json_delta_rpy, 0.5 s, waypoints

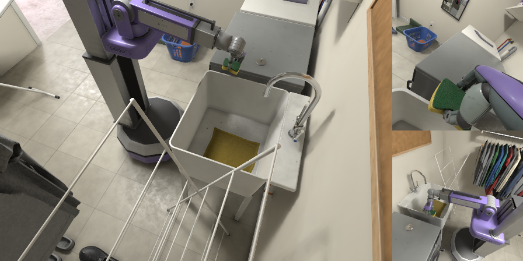R 570 96 390, -11 0 -99, 4 100 0, 44, tips 17 12 123, 21 71 123, 4 72 123, -13 68 120, -28 67 108. Camera 754 -923 1261, -20 51 -84, 93 36 0

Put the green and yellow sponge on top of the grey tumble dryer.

{"arm": {"position": {"x": 2.4, "y": 107.6, "z": 3.7}, "rotation": {"roll": 0.3, "pitch": -0.3, "yaw": -22.9}, "grip": 0.31, "thumb": {"thumb_x": -1.6, "thumb_y": 7.9, "thumb_z": -0.7}, "index": {"index_x": 0.0, "index_y": -3.0, "index_z": -0.3}, "middle": {"middle_x": 0.3, "middle_y": -2.1, "middle_z": -1.0}, "ring": {"ring_x": 0.5, "ring_y": -3.1, "ring_z": -0.8}, "little": {"little_x": 0.2, "little_y": 0.1, "little_z": 0.0}}}
